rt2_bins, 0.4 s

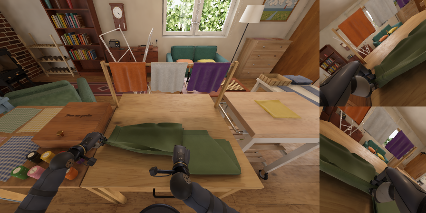R 393 -90 866, 36 -8 -93, 91 -19 36, 0, tips 15 44 122, 22 55 127, 3 53 125, -12 47 122, -28 49 110. L 471 329 863, 40 -8 -91, -90 19 -40, 0, tips 17 -39 124, 22 -55 127, 2 -46 125, -12 -47 122, -27 -49 109. Base. Head 0 41. Camera 134 0 1436, 75 0 -66, 0 -100 0

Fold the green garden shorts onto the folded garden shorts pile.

0 121 128 106 130 133 130 255 128 128 128 128 128 128 128 128 128 128 128 128 128 128 128 120 127 106 129 132 129 255 128 128 128 128 128 128 128 128 128 128 128 128 128 128 128 128 128 128 128 128
